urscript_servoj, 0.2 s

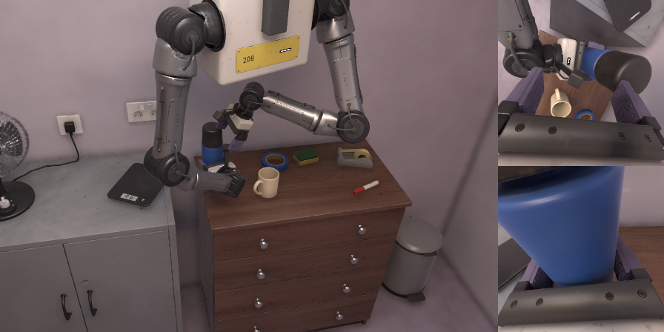R joints 5 17 -101 74 -87 73 -122, -147 -48 167, -99 8 -15, 9 100 -1, 74. L joints 28 8 -127 130 14 -81 -141, -59 -36 331, -25 -35 -90, -97 11 22, 94. Torso joints 757. Base. Camera 1076 -729 1227, -65 45 -61, 54 84 4
servoj([0.0858, 0.2904, -1.7689, 1.2843, -1.5187, 1.2763, -2.1346]) # right
rq_move(53) # right
servoj([0.4865, 0.1478, -2.2165, 2.2776, 0.2465, -1.4060, -2.4530]) # left
rq_move(0) # left
set_torso([0.757])
set_base([0.000, 0.000, 0.0000])

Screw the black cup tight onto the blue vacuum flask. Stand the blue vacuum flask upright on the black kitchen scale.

servoj([0.0985, 0.3297, -1.7773, 1.4036, -1.5295, 1.2733, -2.0575]) # right
rq_move(81) # right
servoj([0.5711, 0.2435, -2.1913, 2.3176, 0.2752, -1.1815, -2.4953]) # left
set_base([0.000, 0.000, 0.0003])
